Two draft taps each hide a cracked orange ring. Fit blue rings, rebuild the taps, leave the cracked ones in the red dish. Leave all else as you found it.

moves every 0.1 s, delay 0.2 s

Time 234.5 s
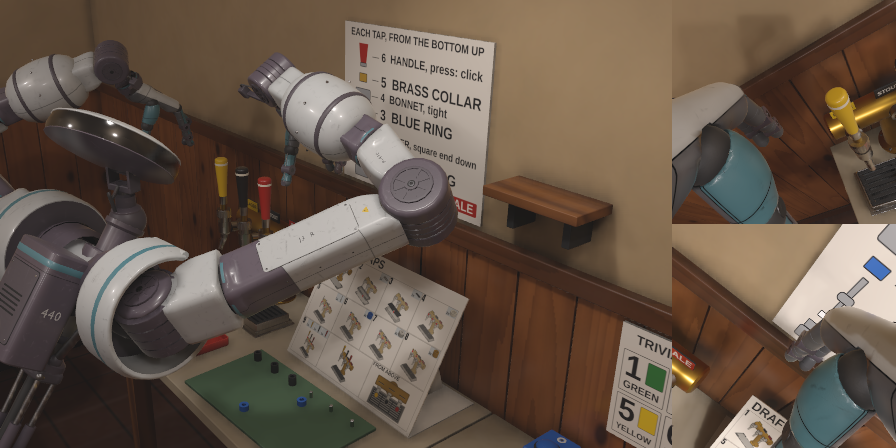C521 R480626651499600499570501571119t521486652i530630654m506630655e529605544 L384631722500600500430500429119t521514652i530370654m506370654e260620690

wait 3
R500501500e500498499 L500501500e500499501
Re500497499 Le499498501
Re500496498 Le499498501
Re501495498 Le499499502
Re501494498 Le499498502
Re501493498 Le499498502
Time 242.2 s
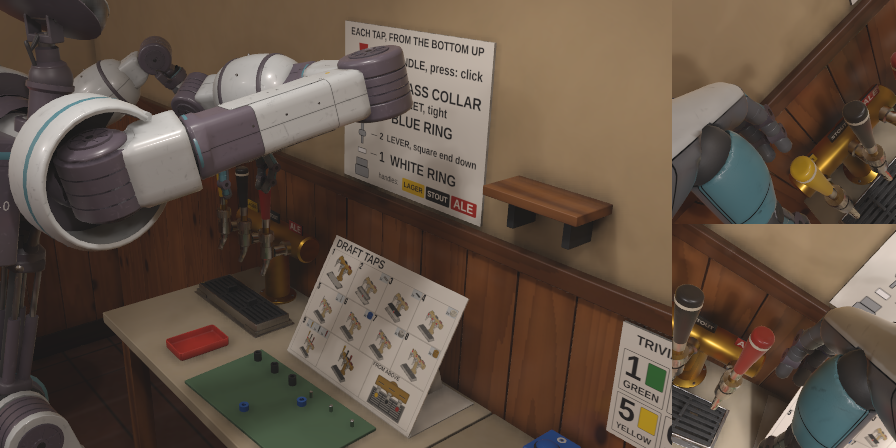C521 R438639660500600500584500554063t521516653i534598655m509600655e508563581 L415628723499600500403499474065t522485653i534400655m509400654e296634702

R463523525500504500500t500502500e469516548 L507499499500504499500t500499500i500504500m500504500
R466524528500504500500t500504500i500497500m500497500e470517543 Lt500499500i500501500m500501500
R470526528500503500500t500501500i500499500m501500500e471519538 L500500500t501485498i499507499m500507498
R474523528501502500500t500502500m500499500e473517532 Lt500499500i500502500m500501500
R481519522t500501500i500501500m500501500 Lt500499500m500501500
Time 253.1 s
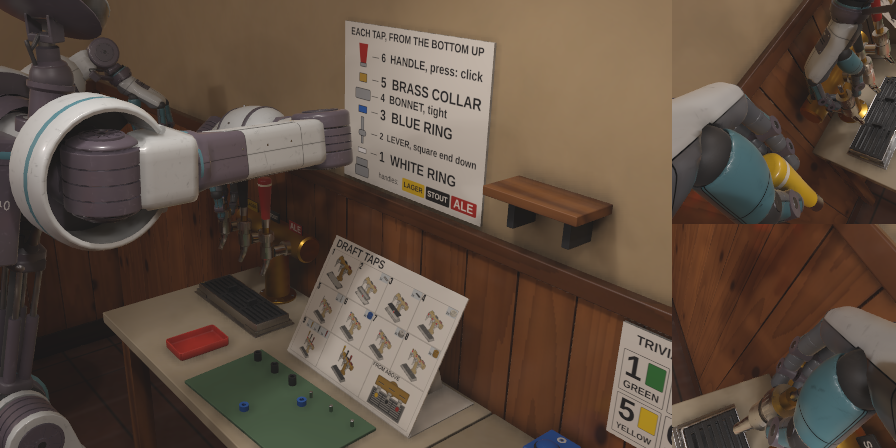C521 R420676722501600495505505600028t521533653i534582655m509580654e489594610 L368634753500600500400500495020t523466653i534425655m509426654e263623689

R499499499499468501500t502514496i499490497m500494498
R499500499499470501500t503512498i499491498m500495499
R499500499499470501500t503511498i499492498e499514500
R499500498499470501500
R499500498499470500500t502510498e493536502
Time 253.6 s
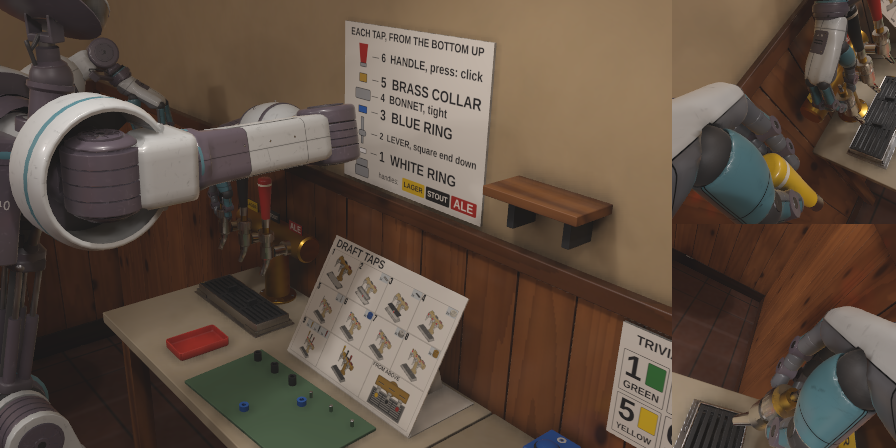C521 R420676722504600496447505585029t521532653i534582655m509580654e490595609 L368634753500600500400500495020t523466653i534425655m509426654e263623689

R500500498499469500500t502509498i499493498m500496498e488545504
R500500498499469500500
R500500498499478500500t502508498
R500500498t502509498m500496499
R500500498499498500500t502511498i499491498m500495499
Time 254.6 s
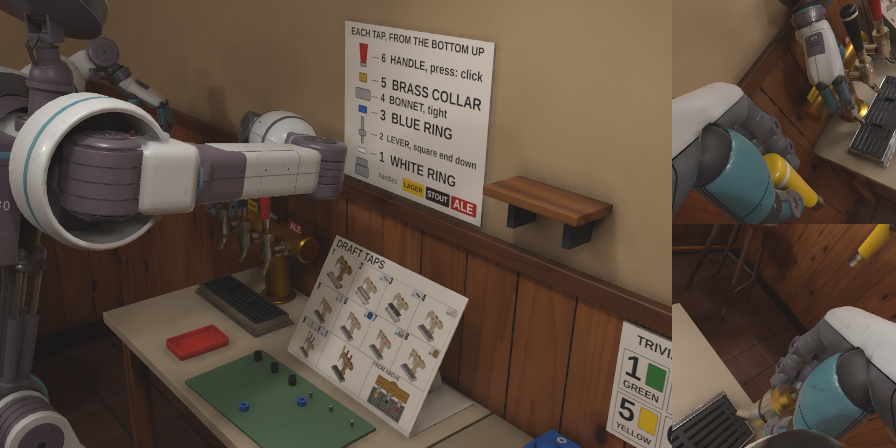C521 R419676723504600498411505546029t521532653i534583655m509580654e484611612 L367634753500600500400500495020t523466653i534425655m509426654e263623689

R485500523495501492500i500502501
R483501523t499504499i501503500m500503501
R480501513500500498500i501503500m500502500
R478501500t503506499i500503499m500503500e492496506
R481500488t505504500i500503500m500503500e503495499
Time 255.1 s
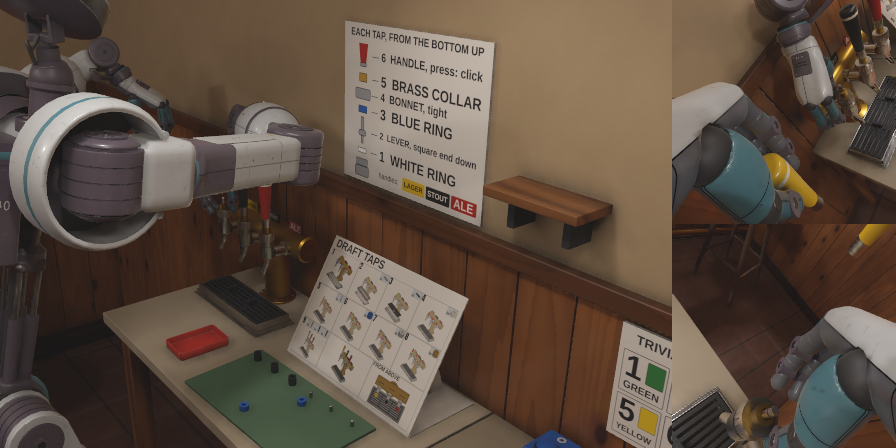C521 R413676731513599493412515545038t517525653i534584655m509581654e470607623 L367635753500600500400500495020t523466653i534425655m509426654e263623689

R487499481t506501500e511497493
R494500477t512499501e518499488
R504500475t514493502m500501500e521498485 Lt502476493i497515494
R515502481t510489502e520500486
R523501492t504487502
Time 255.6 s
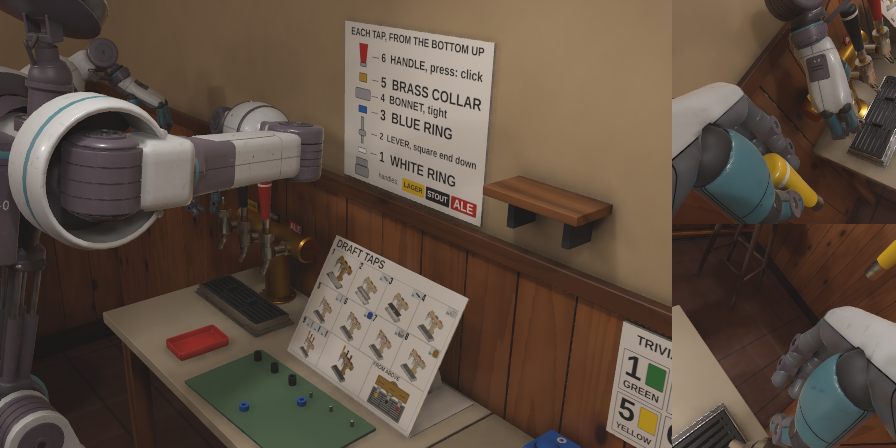C521 R407676723515599494412516544028t524537652i534587655m509584654e475605620 L367634753500600500400500495020t523466653i534425655m509426654e262623689

R521501503t499490501
R515498512t496492501
R508497516t494496500
R505498516t493501500
R499498518t492506500
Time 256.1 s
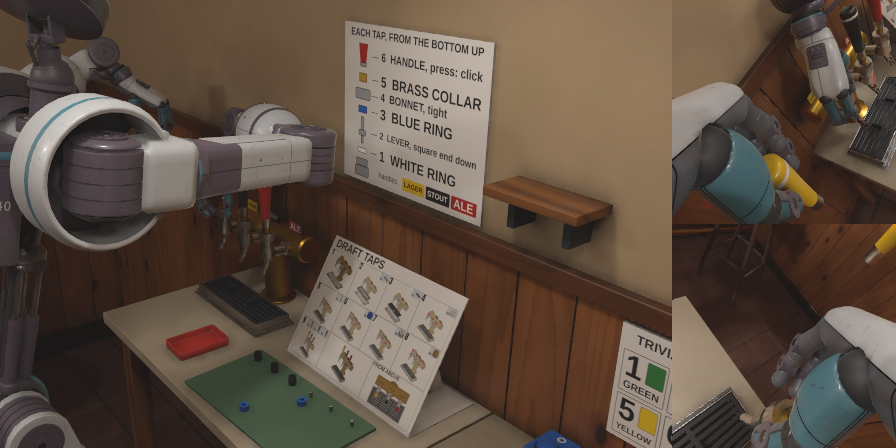C521 R416676724514599493412515545048t530518654i534587655m509585654e478606618 L368634753500600500400500495020t522466653i534425654m509426654e263623689

R492500519t491510499
R484501512t493514499
R478502501t497515498e491497506
R480502490t502514499e502496499
R485501482t508511499e511497493
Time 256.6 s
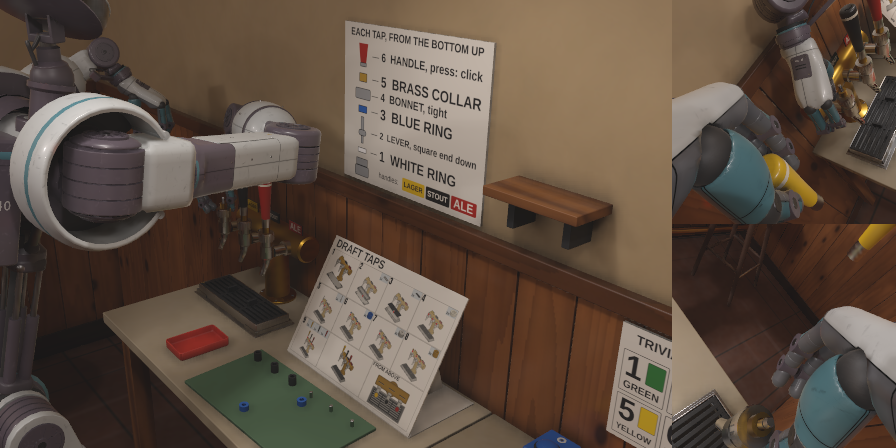C521 R412676731514599493412516545042t513524653i534587655m509585654e470606623 L368634753500600500400500495020t522466653i534425654m509426654e263623689

R495501477t510505500
R504501476t511498501
R515501483t509492502
R522501491t505488503
R522501502t501486503
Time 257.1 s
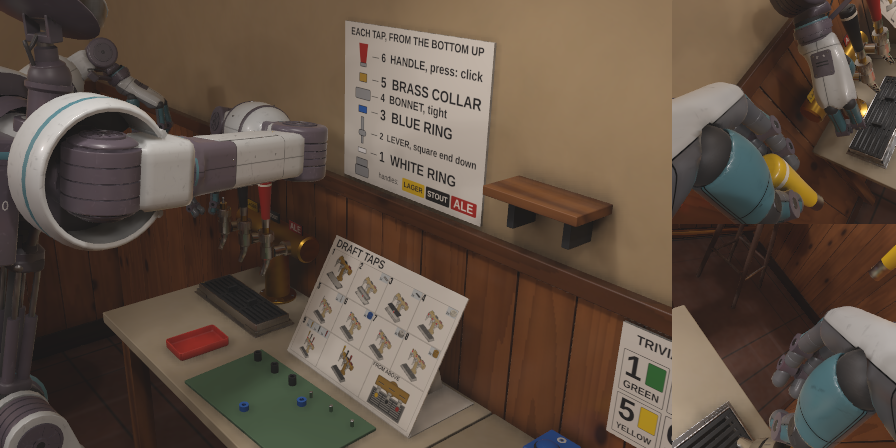C521 R410675721515599494412516545025t527540651i534587655m509585654e477605618 L367634753500600500400500495020t522466653i534425654m509426654e262623689

R518500512t496485503 Lt503475492i497515494
R512499517t492487502
R508499519t491493501
R500500520t490502499e483497513 Lt504474492i497516494
R492501519t489507498
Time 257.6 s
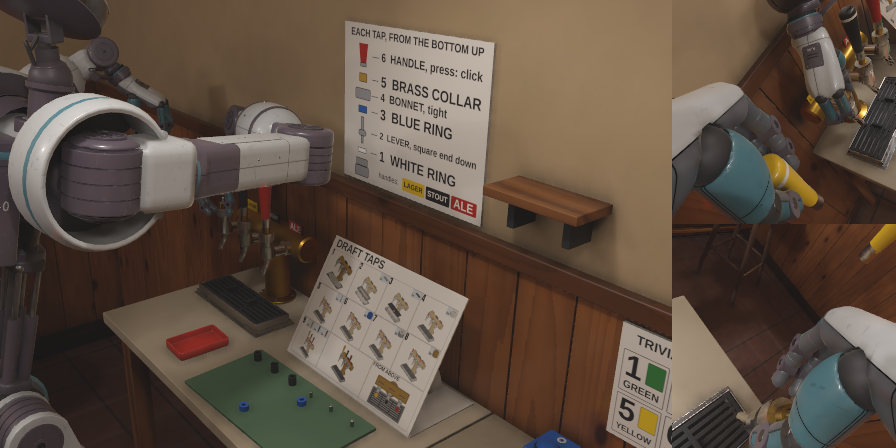C521 R417675726514599493412515546049t528517655i534587655m509585654e477606618 L368634753500600500400500495020t522466653i534425654m509426654e263623689

R483501511t490511498 Lm499510496
R478502500t495512498
R481501490t501512499
R486501482t507511500
R494501477t510507501
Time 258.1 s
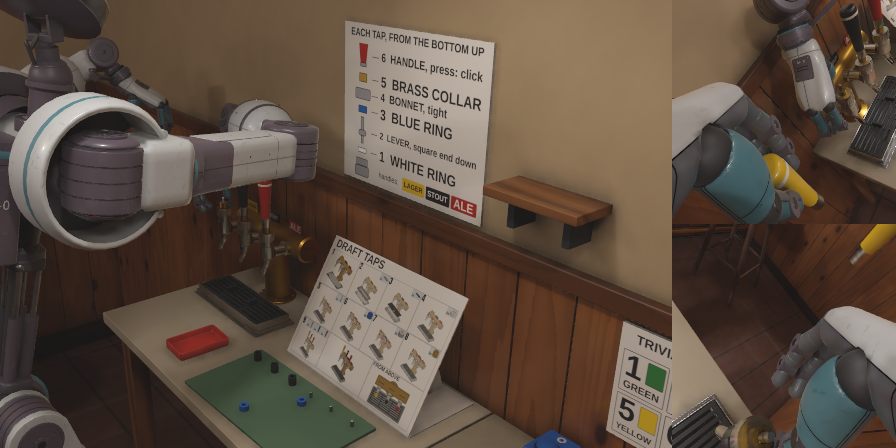C521 R409675730514599493412516545039t509527651i534587655m509585654e471606623 L367634753500600500400500495019t522466653i535425654m509426654e263623689

R503502475t511500502e521497486
R514502482t511493503
R522502491t509488503
R523502502t505482503
R520501511t499482503
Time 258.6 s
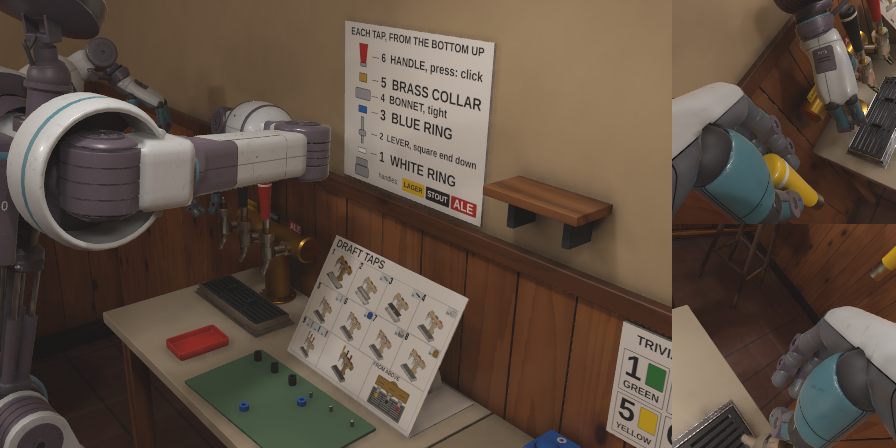C521 R411675721515599494412516545028t529537652i534587655m509585654e478605617 L367634752500600500400500495019t522466653i535425654m509426654e262623689

R511500512t494487501
Rt493495500
R499501502t492502499
Rt493506499
Rt494509499
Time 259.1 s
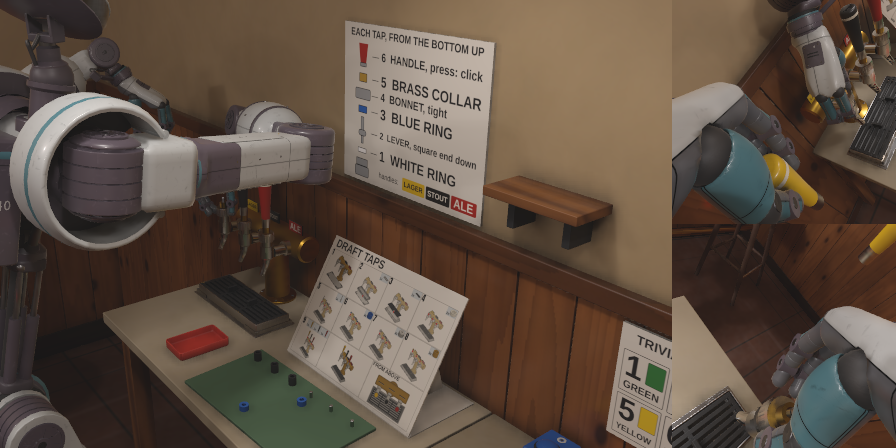C521 R416675724514599493412516545049t525517654i534587655m509585654e478605618 L368634753500600500400500495019t522466653i535425654m509426654e263623689

R501500503t496511499
R503500510t498513499
R501500516t500513499
R493501519t502512499
R485502515t504510499e481498514
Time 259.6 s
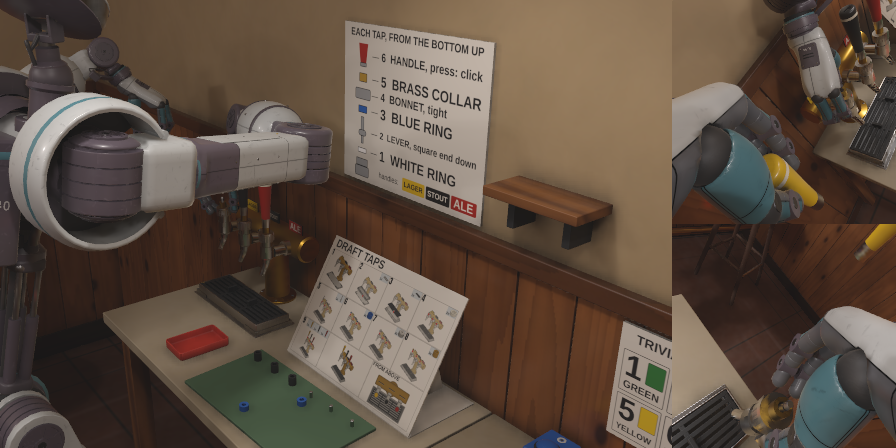C521 R417675728514599493412515545042t517524653i534587655m509585654e475606620 L368634753500600500400500495019t522466653i535425654m509426654e263623689

R479502504t505507500
R480501494500504500500t505504500
R486501486501512502500t505500501
R496500482502517503500t504497501
R505500479502519503500t503494501
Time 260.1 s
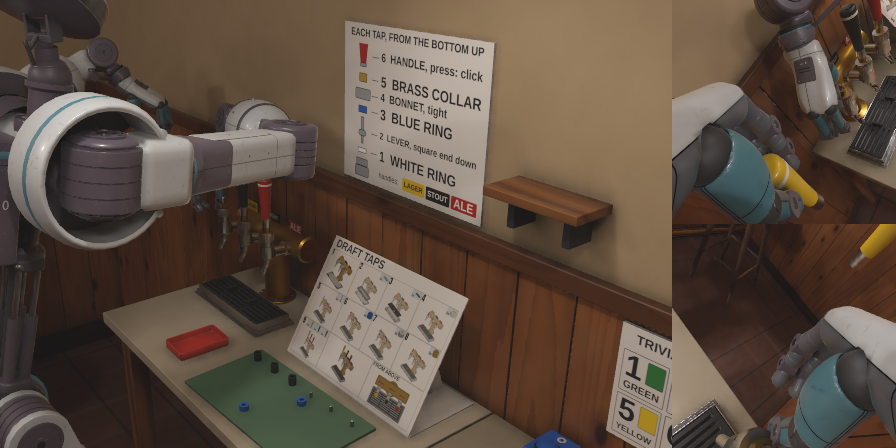C521 R407675729513599492415515551029t521537652i534587655m509585654e472605622 L367634753500600500400500495019t522466653i535425654m509426654e262623689

R514500481503520503500t501492501e533490475
R524499489503520503500t499491501e530490476
R528498496503519503500t498492501e524492479
R525497499502519503500t497495500e520493483
R516495500502515502500t496498500e514492488
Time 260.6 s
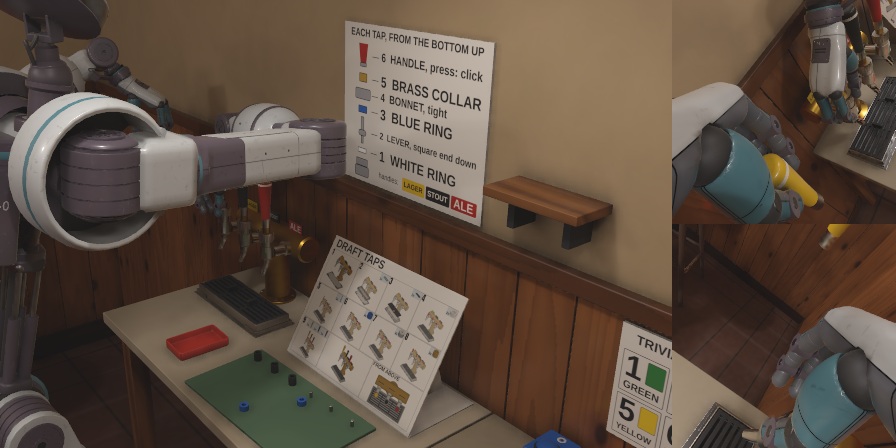C521 R415675722506600494438508578038t525527653i534587655m509585654e487601610 L367634753500600500400500495019t522466653i535425654m509426654e263623689

R507498499501508501500t498501500m500502500e507496494
Rt499503500e502498497
hold
Rt500504500i499497500m500497500
Rt500506500i499495500m500495500
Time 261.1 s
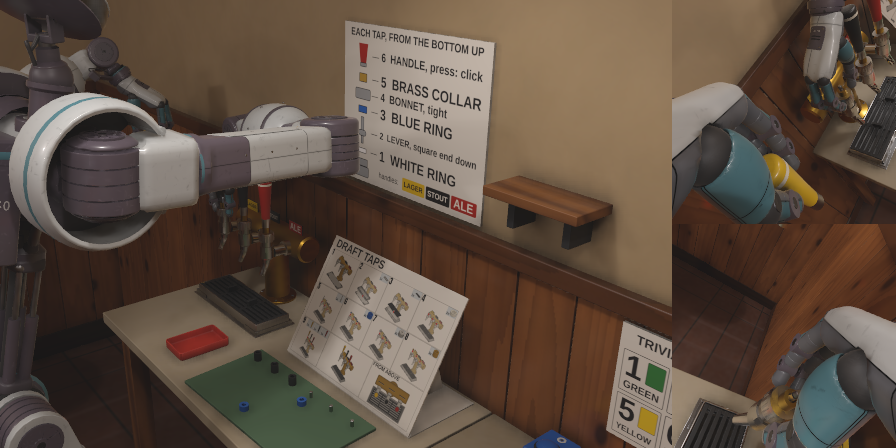C521 R419673722503600495449506586039t522528653i534587655m509587654e491599607 L367634753500600500400500495019t522466653i535425654m509426654e263623689

hold
Rt500505500i501500500m500501500
R500500500t500508498i500496499m500497499
Rt501518495i499491498m500492497
R500500500500494500500t502522493i498488497m499488496
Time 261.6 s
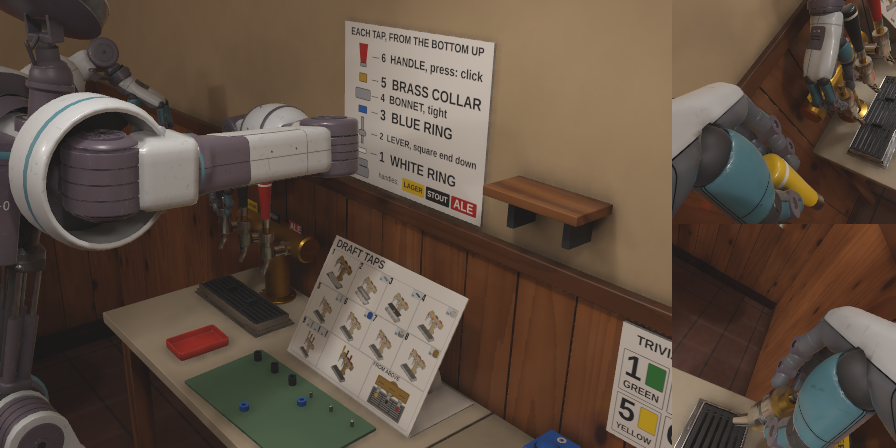C521 R419673722503600495449506586032t522533654i534584655m509585655e491599607 L367634753500600500400500495019t522466653i535425654m509426654e263623689

R500500500500481500500t502520494
R500501500500471500500t502519495i498488497
R500500501500466500500t502517495e485531509
R500500501500463500500t502517496
R500501500499468500500t502516496i499489497m500491497
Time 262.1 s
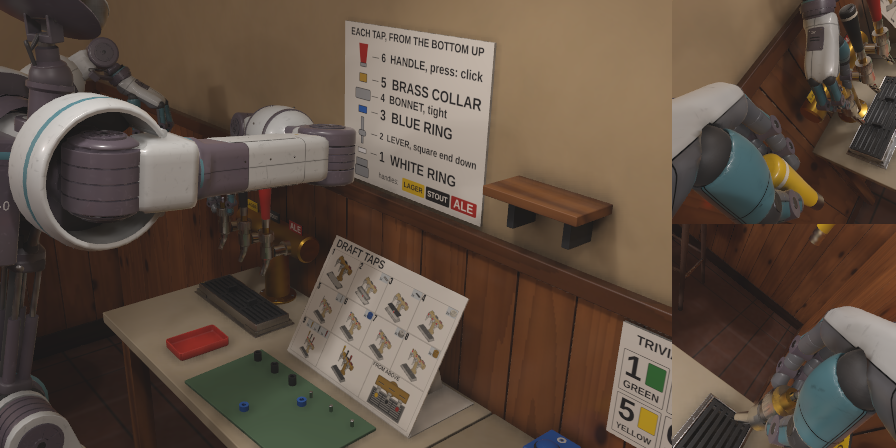C521 R419673722505600497421506562028t521535653i534583655m508583654e488607609 L367634753500600500400500495019t522466653i535425654m509426654e263623689

R500500500499483500500i499490498
Rt502516496i499491498m500492498
Rt502515496
Ri499492498m500493498
Rt501514497
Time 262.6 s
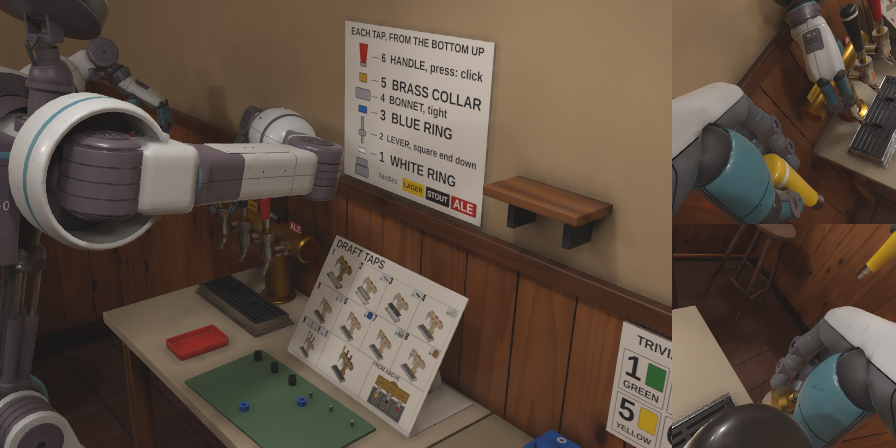C521 R419673722505600498407505536028t521534653i534582655m508582654e482612613 L367634753500600500400500495019t522466653i535425654m509426654e263623689

Rt501512497i499493498m500494498
R500498500
R501496500
R501494499500501500500
R500493499500503500500
R500493500500505500500
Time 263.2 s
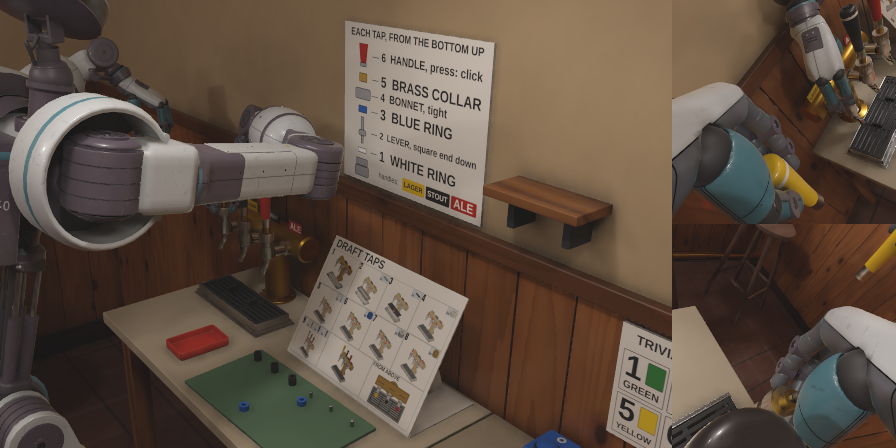C521 R419672722505600498407505537029t521533653i534582655m509583655e482611613 L367634753500600500400500495019t522466653i535425654m509426654e263623689

R500494500500506500500
R500494500500506500500
R500494500500506500500
R500494500500506500500
R500494499500506500500
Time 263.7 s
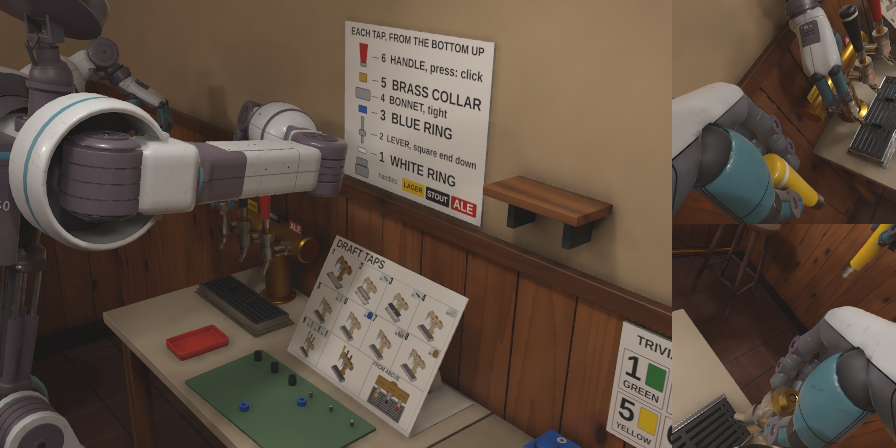C521 R419669722505600497412506546029t521533653i534582655m509582655e485609612 L367634753500600500400500495019t522466653i535425654m509426654e263623689

R500493499501506500500
R500495500
hold
hold
hold
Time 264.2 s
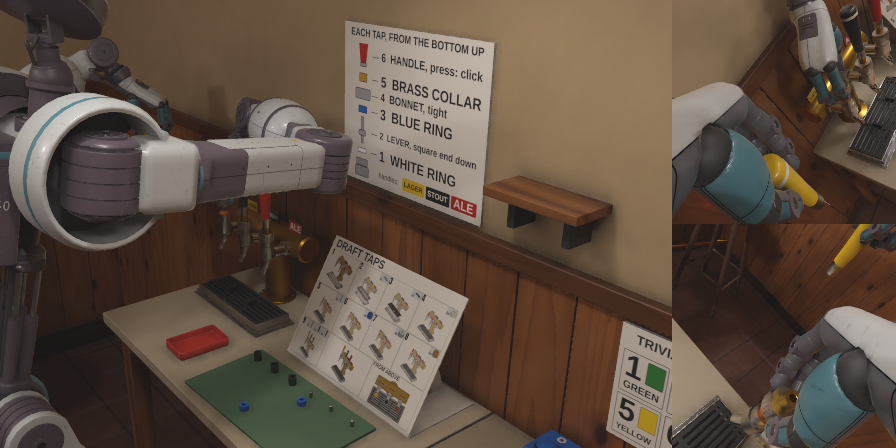C521 R419666722505600498415505553029t521533653i534582655m509582655e487607610 L367634753500600500400500495019t522466653i535425654m509426654e263623689

R500492500
R500484500
R500480500500501500500t502513497
R499483498e502488500
R496490491499503500500e507490495
R493498483500506500500e512494489
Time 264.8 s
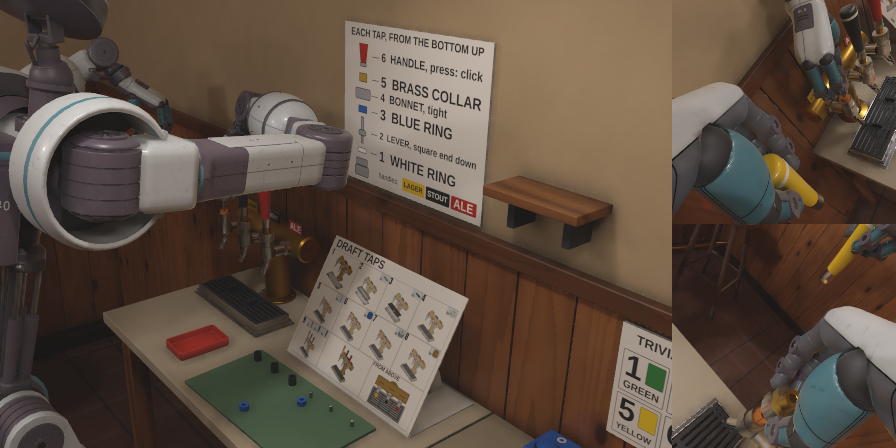C521 R419661722505600498416505554029t521533653i534582655m509582655e487603610 L367634753500600500400500495019t522466653i535425654m509426654e263623689

R487512473500509500500e518501482
R483519465500512500500e520502478
R481528462500513501500e518505479
R481532465500514501500
R483539468500514501500
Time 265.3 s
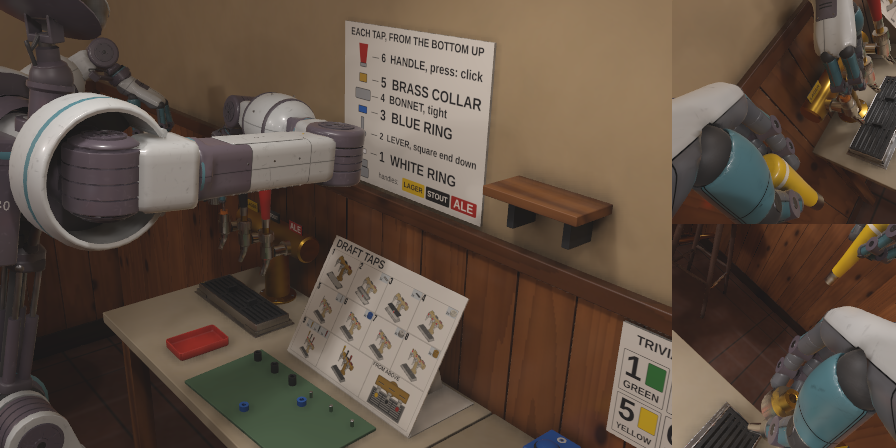C521 R413665709505600496425506566029t522533653i534582655m509582655e496603601 L367634753500600500400500495019t522466653i535425654m509426654e263623689

R485542472500514501500
R489545475500514500500
R491547477500513500500e501528489
R494548480500513500500e499533488
R497549483500513500500e497537487
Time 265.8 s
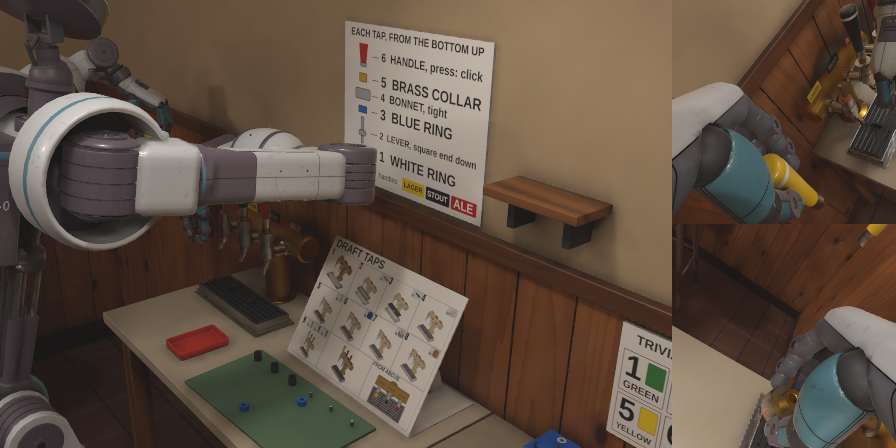C521 R406687693503600495445506583029t522533653i534582655m509582655e499614594 L367634753500600500400500495019t522466653i535425654m509426654e263623689

R499551484500512500500e495541485
R501551486500512500500e494541484
R503550488500511500500e492540484
R503547491501510500500e490537485
R502537495501508499500e490529489
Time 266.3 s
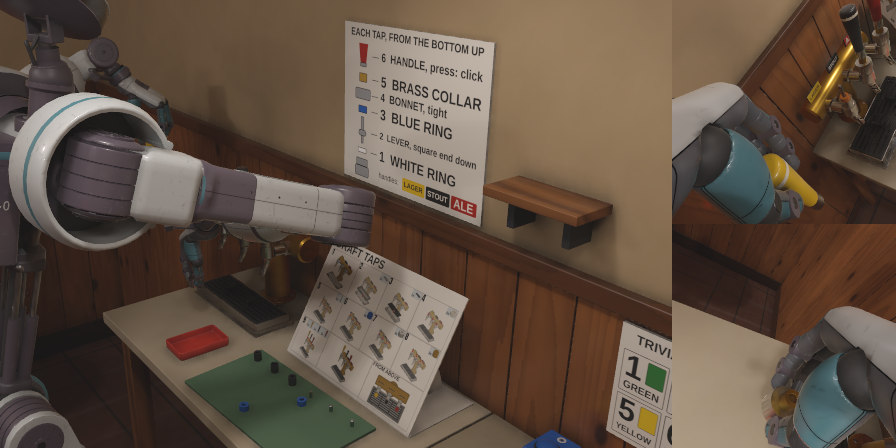C521 R405713685501600494465506594029t522533653i534582655m509582655e497635586 L367634753500600500400500495019t522466653i535425654m509426654e263623689

R501525498500506499500e492519494
R500512500
R500504500
R500500500
hold
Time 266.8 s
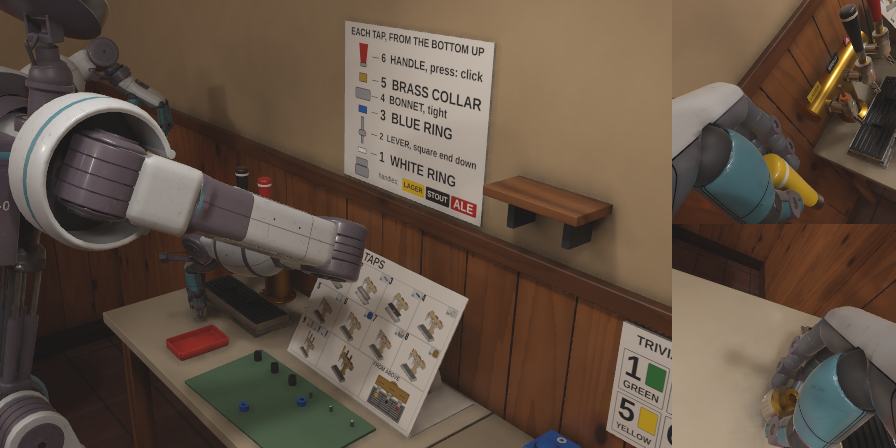C521 R406728683501600494476506597029t522533653i534582655m509582655e493644583 L367634753500600500400500495019t522466653i535425654m509426654e263623689

hold
hold
R500500500
R500502500
R500504500
R500504500t502513497i498492498m500493497
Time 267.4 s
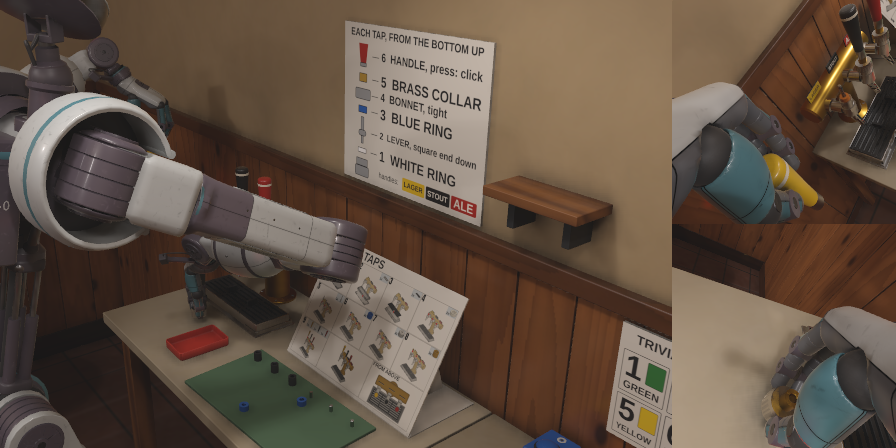C521 R406728683501600494476506597029t522533653i534582655m509582655e493644583 L367634753500600500400500495019t522466653i535425654m509426654e263623689

R500504500
R500504500
R500504500
R500504500t502514497
R500504500
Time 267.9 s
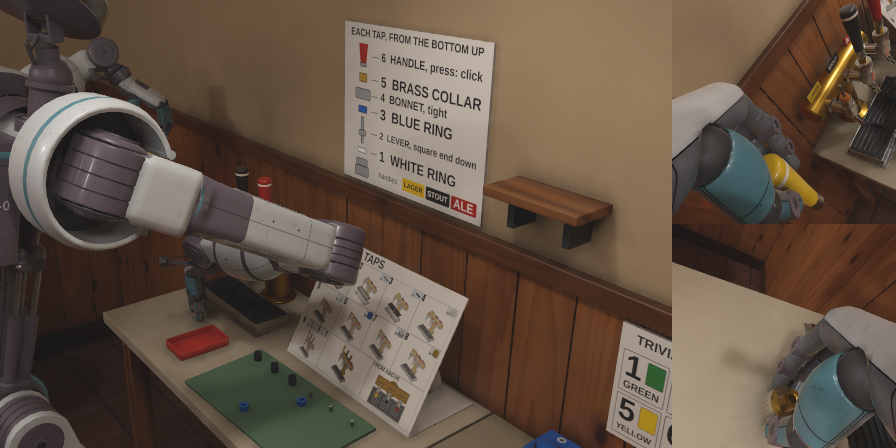C521 R406730683502600494476506597029t522533653i533582655m509582654e492645583 L367634753500600500400500495019t522466653i535425654m509426654e263623689

R500499500t501515497
Ri499492498
hold
hold
hold
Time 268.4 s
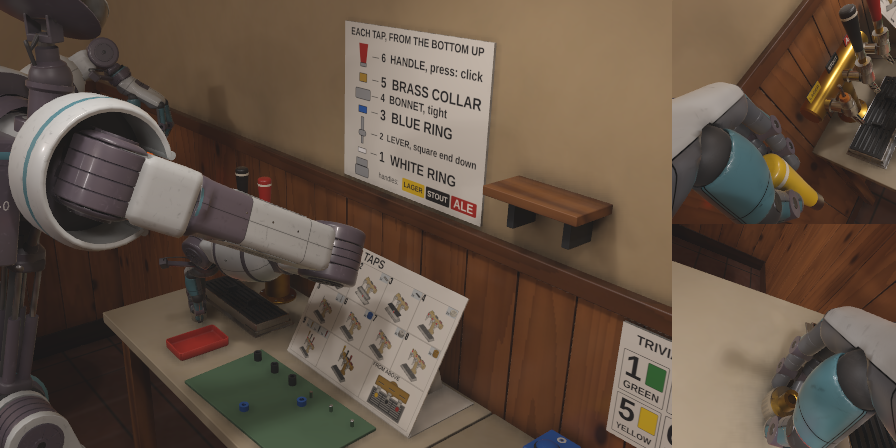C521 R406731683501600494476506597029t522533653i533582654m509582654e492646583 L367634753500600500400500495019t522466653i535425654m509426654e263623689

hold
Rt501511498i499494499m500496499
R500500500500499500500t500503500i500498500m500499500
Rt500499500i500501500m500501500
hold
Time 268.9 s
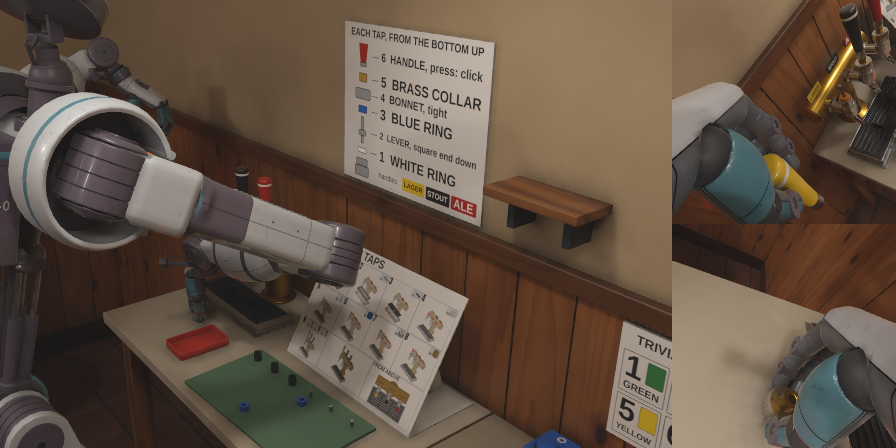C521 R406731683502600494476506597029t522533654i533582655m509582654e492645583 L367634753500600500400500495019t522466653i535425654m509426654e263623689

Rt500499500i500501500
Ri500501500m500501500
Rt500497500i500504500m500504500
Rt500494500i500507500m500507500
Rt500495500i500505500
Rt500497499m500503500
R500499500t500500499
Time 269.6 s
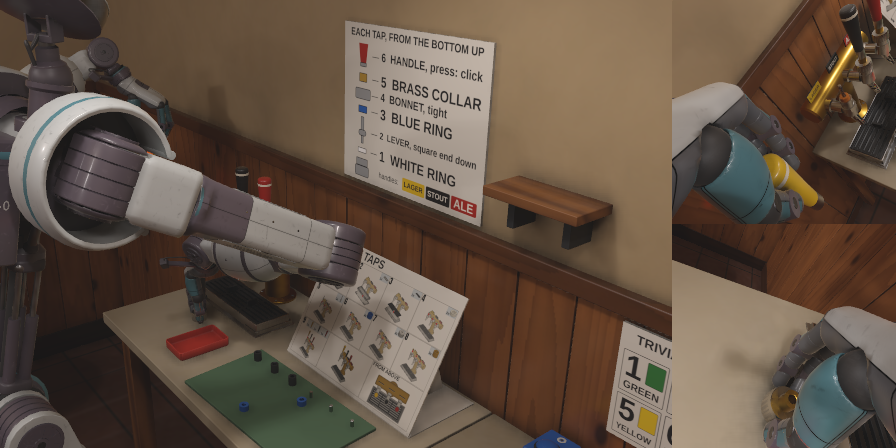C521 R406731683502600494475506597041t522527654i534589655m509588654e492645583 L367634753500600500400500495019t522466653i535425654m509426654e263623689

R500497500
R500493500
R500488500
R500483500
R500478500
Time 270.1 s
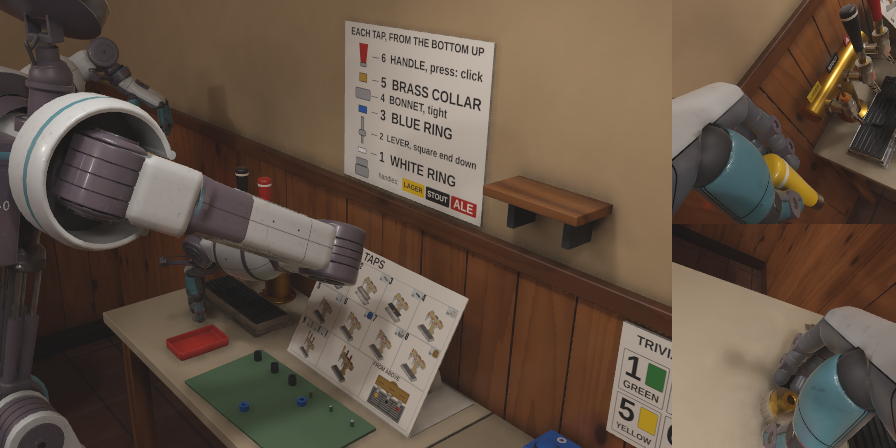C521 R406729683502600494475506597044t522526653i534590655m509590654e493644583 L367634753500600500400500495019t522466653i535425654m509426654e263623689

R500475500t500501500i500498499m500499500e507486502
R500472500500503500500t500504500i500494499m500496500e506486502
R502468503501507500500i500495500m500496500e505489502
R505462508501512500500m500496500e503490504
R508457513501516500500t499503500i500497500m500496500e501489508
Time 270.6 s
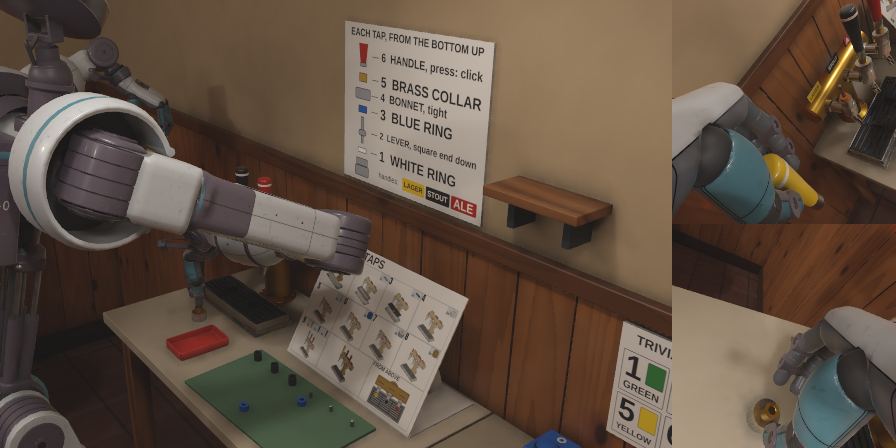C521 R406716683501600495478505597039t522528653i534586654m509588654e496638584 L367634753500600500400500495019t522466653i535425654m509426654e263623689

R509452518502517500500t499503500i500497500m500496500e499487513
R508452521501518500500e496486517
R506452522501518500500t500499500i500501500m501500500e493485521 Lt503474492i496517494m500509496
R505451523502518499500t501503500i500499500m500499500e491482524
R503452522502518499500t500500501e488482527
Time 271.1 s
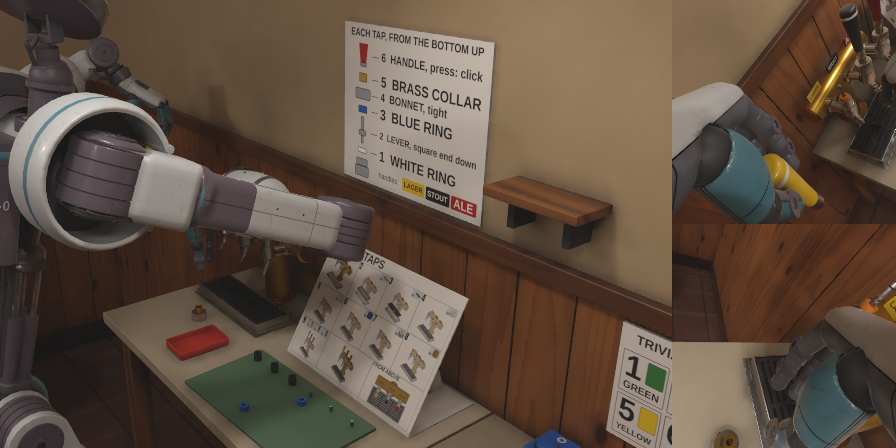C521 R410692691499600497507503600030t521532653i534582654m509582654e495632590 L367634753500600500400500495019t522466653i534425654m509426654e263623689

R502452523501519499500t501500500i500501500m499500500e485480529
R503453526501519499500t500504499i500498499m500498499e482479531
R504457530502518498500t500502500i500500501m501500500e480479531
R509466534502518498500i500500501e479482529
R514476538502517498500m500501501e479484527
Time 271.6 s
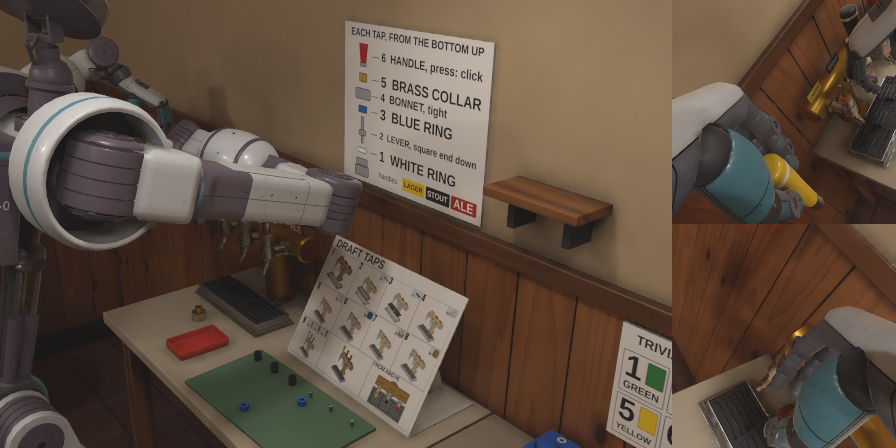C521 R412667704499600501540500591027t522534653i534581654m509581654e487622605 L367634753500600500400500495020t522466653i534425655m510426654e263623689

R515491534502515498500e481491520
R514506526502512498500i500500499e484499514
R509515515502508498500
R504522505
R501525501501501499500
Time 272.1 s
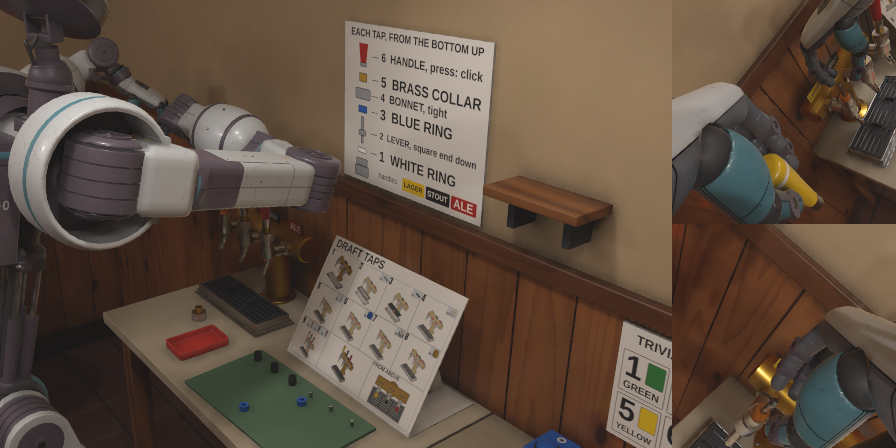C521 R418661721502600503563496577027t522534653i534582655m509582655e478619614 L367634753500600500400500495020t522466653i534425655m510426654e263623689

R500524500
R500522500
R500519500e499507498
R500512500
hold
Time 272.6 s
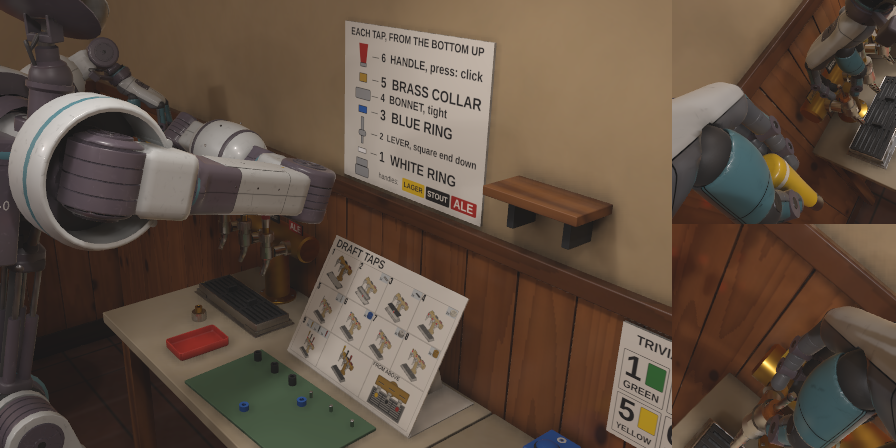C521 R419673722503600504565495576027t522534653i534582654m509582655e477625612 L367634753500600500400500495020t522466653i534425655m510426654e263623689

hold
Rt500502500m500498500
Rt500506500i500496501m500495500
Rm500495500
Rt500505500i500496500m500495500
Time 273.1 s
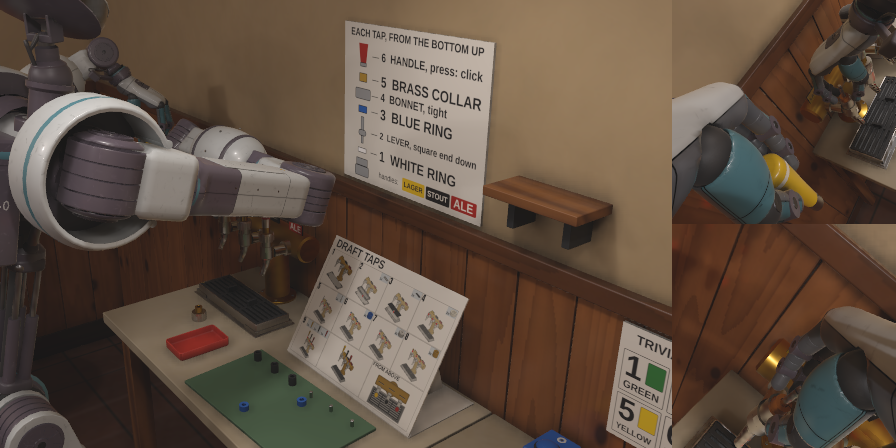C521 R419675722503600504565495576025t522536653i534582654m509580655e477625612 L367634753500600500400500495020t522466653i534425655m510426654e263623689

Rt500500499i500494500m500495500
Ri500493500m500495500
Rt500499500i500494500m500500499
Rt500504500i500499499m500499499
Rt500507499i499498498m500497498
